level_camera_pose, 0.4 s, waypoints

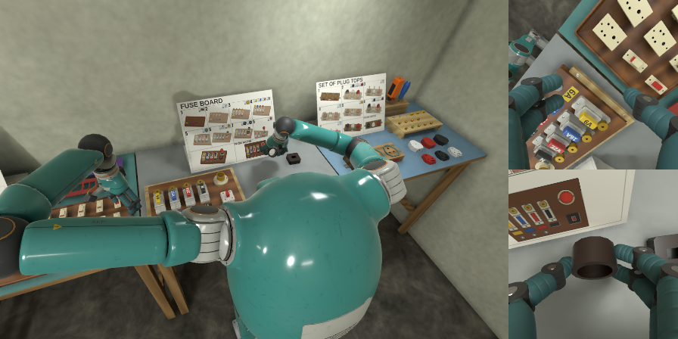R 129 783 861, -8 92 39, 98 0 20, 36, tips 0 -26 145, 12 28 147, -12 25 146. L -364 685 481, -1 100 0, -88 -1 47, 61, tips 0 40 145, 12 -39 146, -12 -38 146. Base. Camera 856, 4 72 69, 100 -6 0
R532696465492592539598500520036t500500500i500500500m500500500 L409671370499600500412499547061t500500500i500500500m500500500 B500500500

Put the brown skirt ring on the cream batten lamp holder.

R532695462503600508594500465021t500523492i500480494m500482495 L409671370499600501412499547062t500501500
